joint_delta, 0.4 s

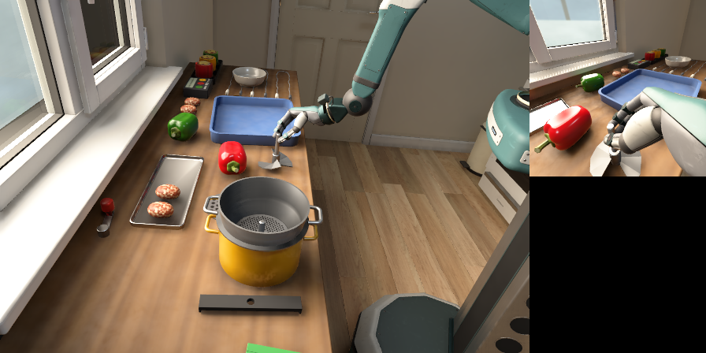R joints -3 55 114 -45 59, 650 65 93, 46 54 -71, 76 -65 0, 8, tips 15 33 125, 21 58 126, 4 55 126. Torso joints 767. Base. Camera 342 959 583, 30 -78 -56, -91 -40 7

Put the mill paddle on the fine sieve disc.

R500500500500500492t500507498i500495498m500499499
